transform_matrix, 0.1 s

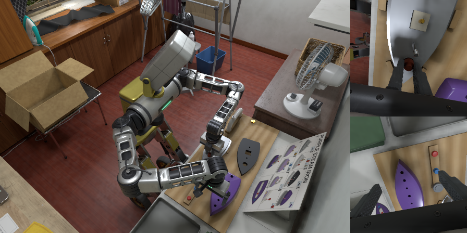R 488 -222 171, 0 0 -100, -100 2 0, 110. L 366 24 53, 1 0 -100, 100 -2 1, 19. Base. Camera 602 -630 1065, -39 56 -74, 82 57 0
right matrix: -0.018 -1.000 -0.002 0.488 -1.000 0.018 0.003 -0.222 -0.003 0.002 -1.000 0.171; gripper: 0.110
left matrix: 0.023 1.000 0.006 0.366 1.000 -0.023 0.002 0.024 0.002 0.006 -1.000 0.053; gripper: 0.019
base: 0.000 0.000 0.000

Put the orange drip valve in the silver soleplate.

left matrix: 0.023 1.000 -0.002 0.366 1.000 -0.023 -0.003 0.024 -0.003 -0.001 -1.000 0.047; gripper: 0.009
